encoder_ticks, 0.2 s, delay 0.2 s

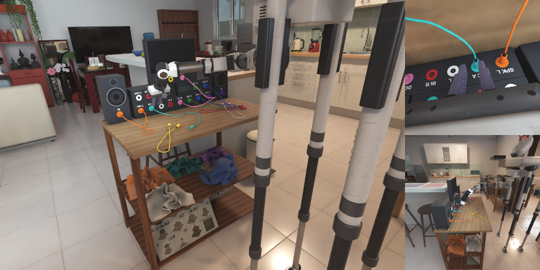R joints 28 83 -93 93 53 -73 67, 874 185 884, 54 4 -84, -6 100 0, 22. Torso joints 658. Base. Camera -313 671 1209, 77 -51 -39, -57 -82 -5
2364,2992,992,3104,2653,1217,2810,22,658,0,0,2048

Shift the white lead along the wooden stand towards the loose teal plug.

2426,3085,917,3207,2711,1286,2853,14,658,0,0,2048
